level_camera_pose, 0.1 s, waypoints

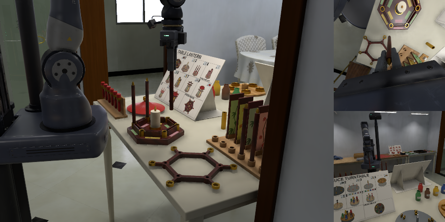R 19 189 993, 1 100 0, 32 0 95, 13. Base. Camera 483, 0 33 94, 100 -1 0
R505547498501600500532500595013 B500500500

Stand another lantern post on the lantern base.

R487552504500600500532500595007 B500499500
